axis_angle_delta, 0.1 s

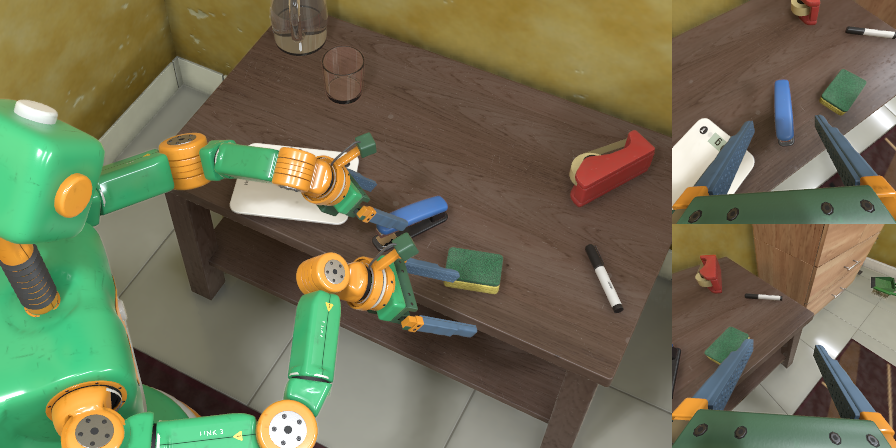R 576 -86 539, 81 -11 -57, -14 -99 -1, 80. L 551 136 507, 63 12 -77, 20 -98 0, 80. Camera 213 -711 1683, 17 57 -80, 94 -33 -3

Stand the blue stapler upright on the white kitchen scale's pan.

right position: 0.0 0.0 0.0
left position: 0.1 0.0 -0.1
